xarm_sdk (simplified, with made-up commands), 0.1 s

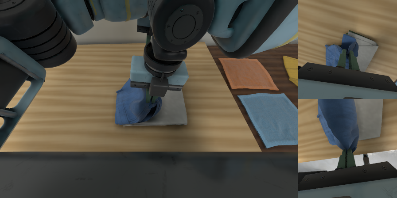R 370 -5 980, 0 14 -99, 1 -99 -14, 4. L 602 -4 974, -1 15 -99, 1 -99 -15, 10. Base. Head 0 58. Camera 199 0 1249, 53 0 -85, 0 -100 0
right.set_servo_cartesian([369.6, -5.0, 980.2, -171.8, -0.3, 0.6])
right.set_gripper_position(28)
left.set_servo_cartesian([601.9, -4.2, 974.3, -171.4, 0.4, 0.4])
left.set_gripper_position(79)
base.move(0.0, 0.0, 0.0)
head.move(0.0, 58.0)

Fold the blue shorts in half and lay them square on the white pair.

right.set_servo_cartesian([370.6, -14.0, 973.2, -171.8, -0.3, 0.5])
right.set_gripper_position(0)
left.set_servo_cartesian([601.9, -14.2, 968.3, -171.5, 0.3, 0.4])
left.set_gripper_position(44)
base.move(0.0, 0.1, 0.0)
head.move(0.1, 57.9)
